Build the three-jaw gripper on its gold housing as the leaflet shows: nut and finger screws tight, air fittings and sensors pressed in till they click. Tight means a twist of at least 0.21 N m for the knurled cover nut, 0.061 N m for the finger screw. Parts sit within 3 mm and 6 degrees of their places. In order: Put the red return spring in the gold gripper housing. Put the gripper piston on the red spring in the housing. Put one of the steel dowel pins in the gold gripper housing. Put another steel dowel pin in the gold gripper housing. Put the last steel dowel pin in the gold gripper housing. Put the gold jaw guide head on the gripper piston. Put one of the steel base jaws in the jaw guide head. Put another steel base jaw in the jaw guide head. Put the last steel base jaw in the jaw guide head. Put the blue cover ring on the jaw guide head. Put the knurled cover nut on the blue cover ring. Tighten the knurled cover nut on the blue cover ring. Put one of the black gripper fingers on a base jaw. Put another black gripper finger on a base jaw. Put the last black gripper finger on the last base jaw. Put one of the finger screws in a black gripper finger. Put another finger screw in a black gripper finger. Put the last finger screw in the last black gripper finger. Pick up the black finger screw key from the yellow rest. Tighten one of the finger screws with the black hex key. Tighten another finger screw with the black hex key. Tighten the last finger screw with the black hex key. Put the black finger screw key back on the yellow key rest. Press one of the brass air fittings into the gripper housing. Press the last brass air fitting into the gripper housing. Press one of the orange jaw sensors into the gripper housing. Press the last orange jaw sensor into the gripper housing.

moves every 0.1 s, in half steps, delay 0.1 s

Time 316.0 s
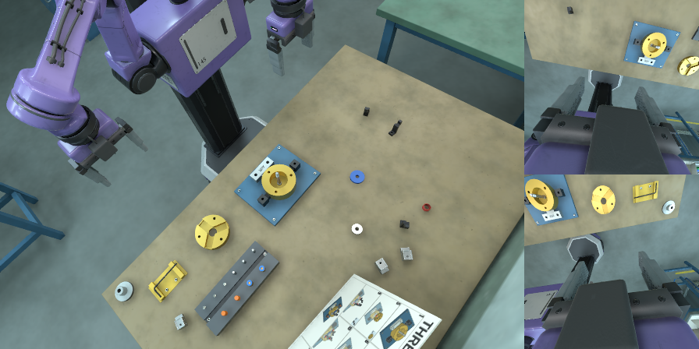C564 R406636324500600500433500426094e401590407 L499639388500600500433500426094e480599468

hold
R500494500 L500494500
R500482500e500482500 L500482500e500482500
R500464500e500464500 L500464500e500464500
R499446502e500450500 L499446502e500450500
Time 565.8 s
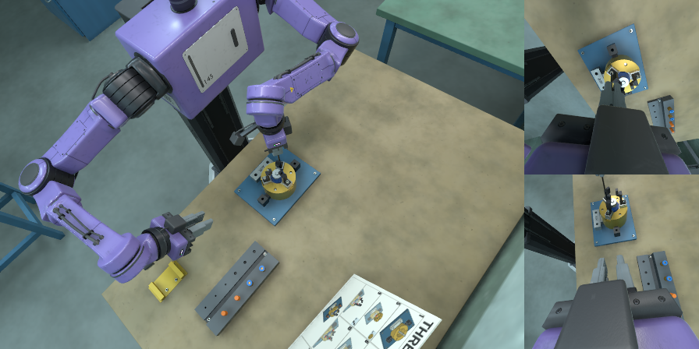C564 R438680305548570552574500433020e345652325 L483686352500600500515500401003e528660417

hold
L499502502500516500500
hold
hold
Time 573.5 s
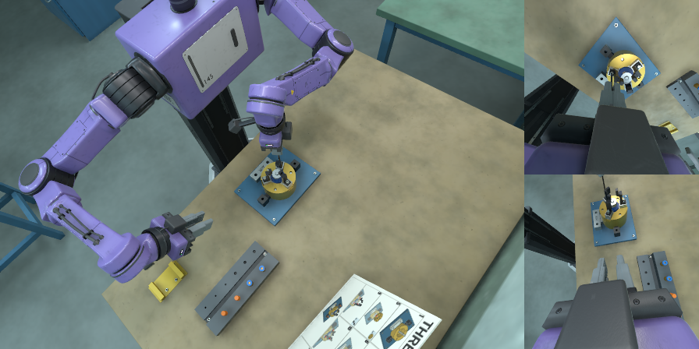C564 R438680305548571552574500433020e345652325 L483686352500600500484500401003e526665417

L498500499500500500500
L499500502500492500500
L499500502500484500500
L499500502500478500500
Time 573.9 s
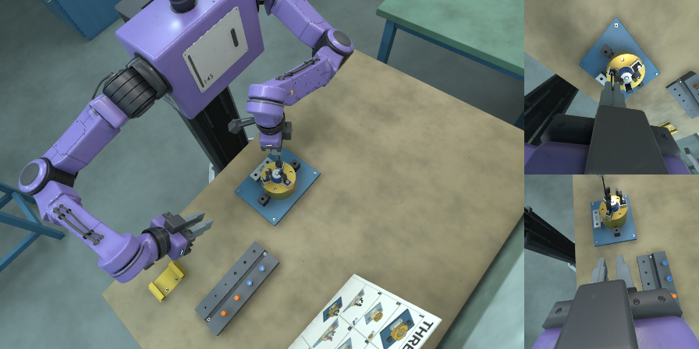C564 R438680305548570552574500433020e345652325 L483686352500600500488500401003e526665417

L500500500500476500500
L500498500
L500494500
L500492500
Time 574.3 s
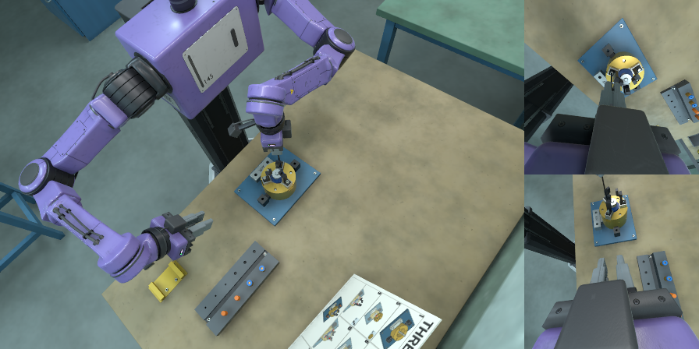C564 R438680305548570552574500433020e345652325 L483686352500600500498500400003e527664416

L500490500500498500500
hold
hold
hold
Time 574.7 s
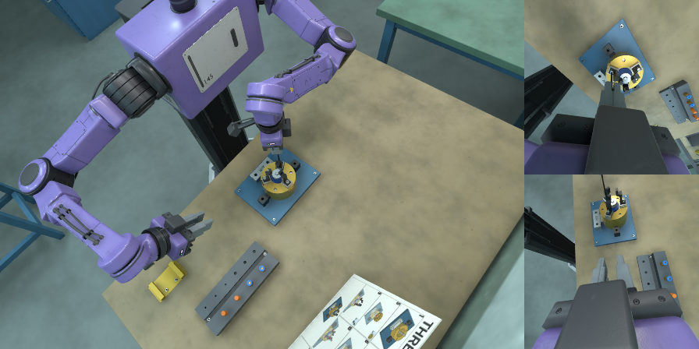C564 R438680305548570552574500433020e345652325 L483685352500600500499500400003e527662416

L502496501500492500500e498500499
L500492500500480500500
L500484500500458500500
L500476500500436500500
L502468501500412500500
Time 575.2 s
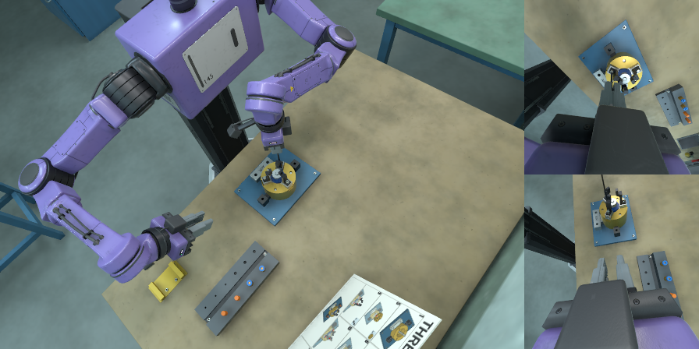C564 R438680305548571552574500433020e345652325 L483684352500600500511500401003e527661416

L500460500499394502500e522430503
L500458500499380502500e519422504
L501460498500372500500e513418502
L503466495500368500500e509418504
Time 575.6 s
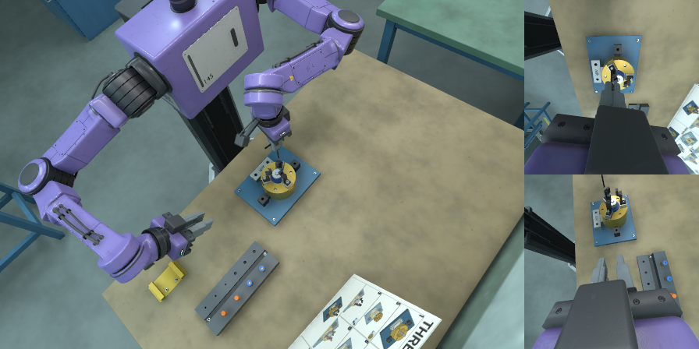C564 R438680305548570552574500433020e345652325 L483676352500600500573500432003e532644416

L504474491500368500500e505424506
L505482486499368502500e501430506
L505490486500368500500e497436505
L506494485498368499500e492436504
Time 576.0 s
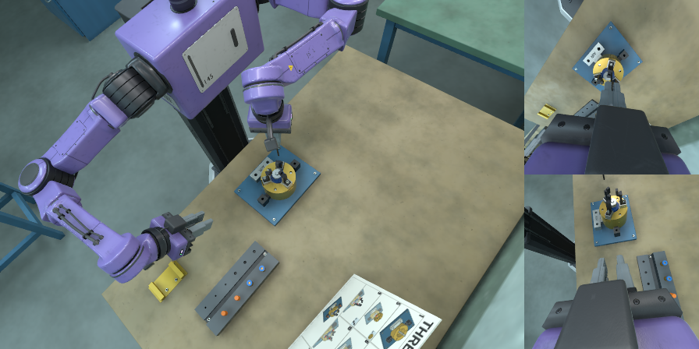C564 R438680305548571552574500433020e345652325 L484672351500600500600500507003e532631417

L505496482498368499500e489440505
L506496480498368499500e484442501
L505498482500368500500e483446503
L505498482500368500500e478446500
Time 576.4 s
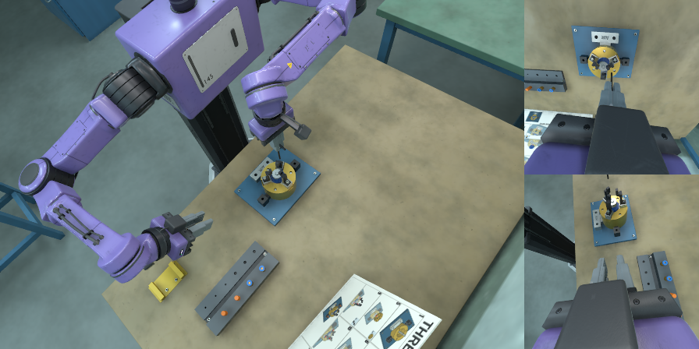C564 R438680305548570552574500433020e345652325 L485671347500600500562500578003e530621418

L505500482500368500500e477448501
L506498480498366499500e474450502
L508500481498366499500e471452500
L508498481498368499500e468452500
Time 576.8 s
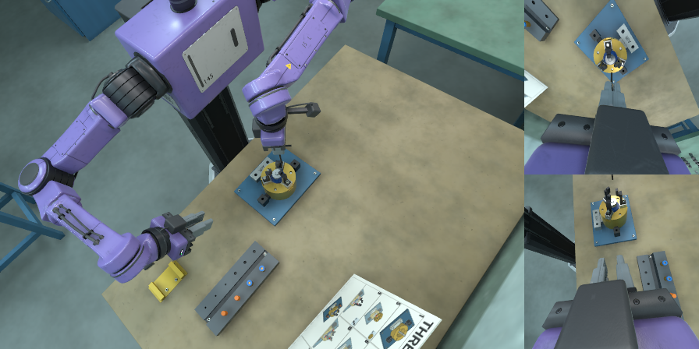C564 R438680305548571552574500433020e345652325 L486672344500600500484500599003e525612417

L505498482499368502500e465454498
L505498482499368502500e461456497
L505500482500368500500e459460496
L505502482500368500500e457464495
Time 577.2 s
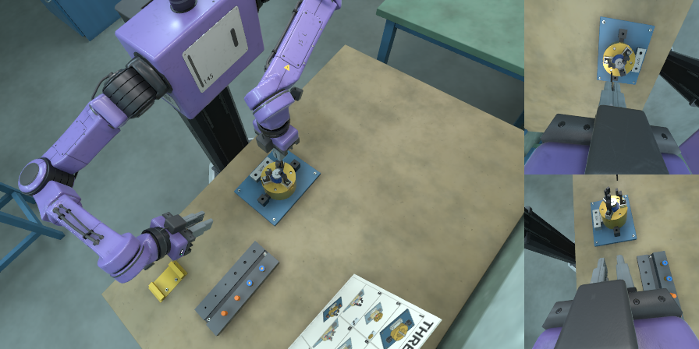C564 R438680305548571552574500433020e345652325 L487672340500600500417500555003e518604417

L506504485500368500500e457466495
L505508486498368499500e455468495
L505512489498368499500e455470495
L503518492498366499500e453474494
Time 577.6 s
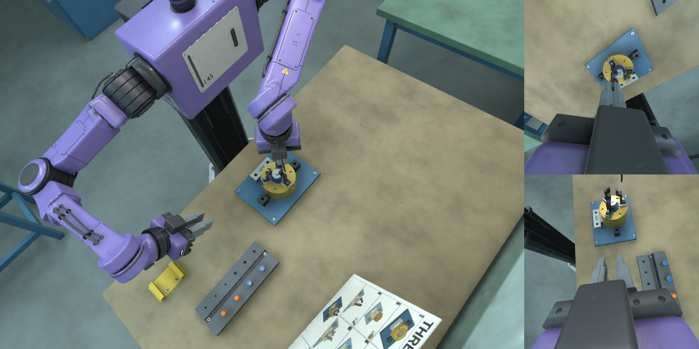C564 R438680305548571552574500433020e345652325 L488672338500600500401500486003e512599416

L502522494499368502500e453478494
L502526497499372502500e453482494
L501526498500380500500e466490493
L502524501500396500500e480496494
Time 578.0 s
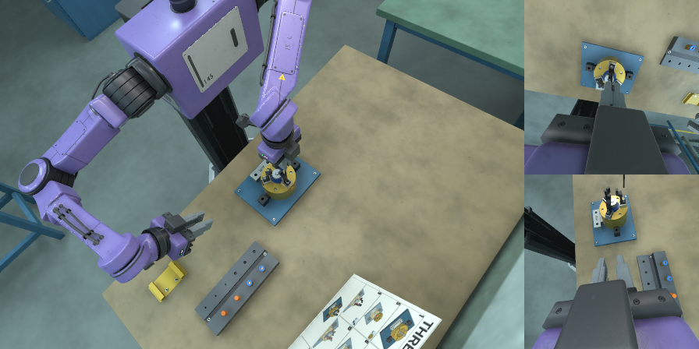C564 R438680305548570552574500433020e345652325 L488677337500600500450500413003e502595415

L502520501500414500500e493502495
L502514501498440499500e501504498
L500510500498462499500e506504499
L500504500
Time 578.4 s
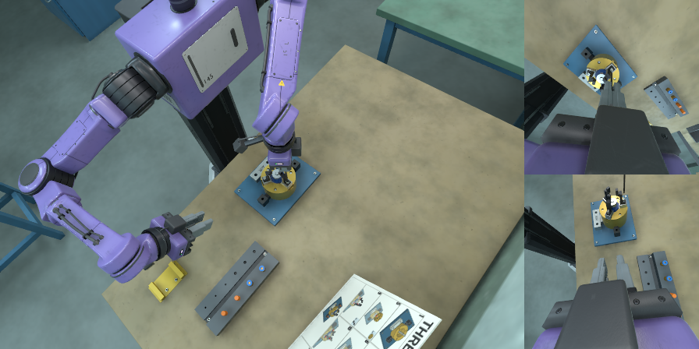C564 R438680305548570552574500433020e345652325 L488680337500600500498500400003e501595414

hold
hold
hold
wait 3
L500504500502482501500
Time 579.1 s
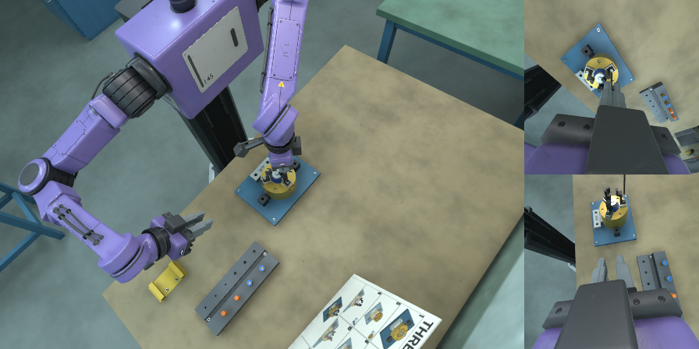C564 R438680305548570552574500433020e345652325 L488681337500600500503500400003e502595414

L500510500502466501500e498504496
L499516502502450501500e501506496
L499518502500446500500e507508497
L499516502500452500500e509510497
